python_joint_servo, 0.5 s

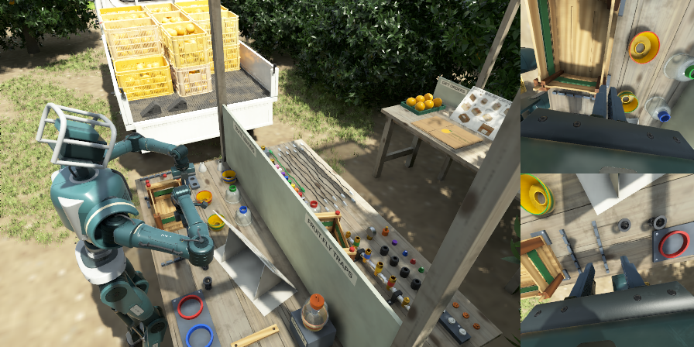R joints 78 52 -83 133 -97 94 93, 321 -171 215, -1 -1 -100, -22 -98 1, 48. L joints 76 32 -77 102 -101 98 -38, 446 110 214, 0 1 -100, 96 -27 0, 5. Torso joints 494. Base. Camera -16 -1172 1297, 47 64 -61, 81 -59 0
right.servo_j([1.363, 0.907, -1.448, 2.321, -1.688, 1.635, 1.620])
right.gripper.move(0.048)
left.servo_j([1.329, 0.563, -1.352, 1.783, -1.755, 1.702, -0.660])
left.gripper.move(0.005)
torso.move(0.494)
base.move(0.000, 0.000, 0.000)

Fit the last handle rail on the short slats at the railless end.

right.servo_j([1.355, 0.940, -1.450, 2.328, -1.697, 1.626, 1.594])
left.servo_j([1.328, 0.587, -1.348, 1.790, -1.753, 1.700, -0.676])
left.gripper.move(0.038)
